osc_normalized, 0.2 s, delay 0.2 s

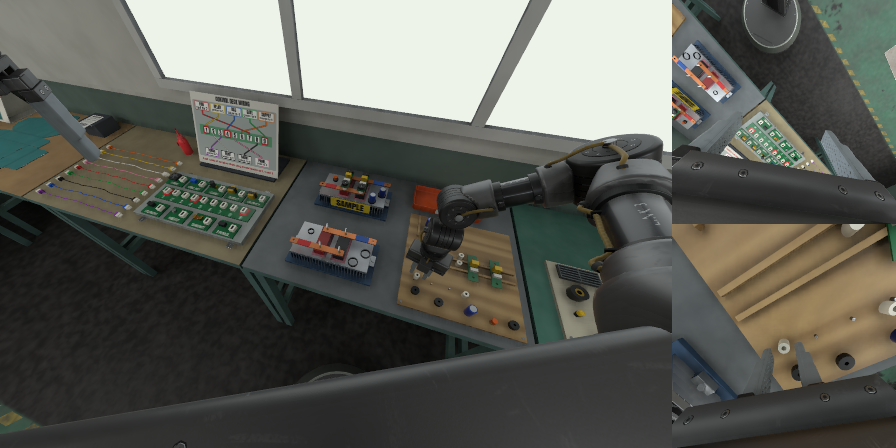R 409 -315 865, 0 0 -100, -66 -75 0, 30. L 400 320 1362, 0 0 -100, -22 98 0, 110. Base. Camera 124 -11 1530, 61 -8 -79, -14 -99 0

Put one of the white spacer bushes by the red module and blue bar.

[0.000, 0.000, 0.000, 0.000, 0.000, 0.000, 0.45, 0.000, 0.000, 0.000, 0.000, 0.000, 0.000, -1.00, 0.000, 0.000, 0.000]
